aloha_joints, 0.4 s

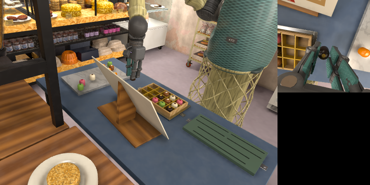R joints 130 39 31 108 -66 -54 58, 717 -282 99, 0 0 -100, -24 -97 0, 25. Torso joints 659. Camera 1456 272 586, -69 -48 -54, -61 78 10
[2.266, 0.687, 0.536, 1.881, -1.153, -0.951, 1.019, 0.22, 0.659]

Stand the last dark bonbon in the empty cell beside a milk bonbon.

[2.276, 0.600, 0.579, 2.015, -1.183, -0.896, 1.150, 0.19, 0.659]
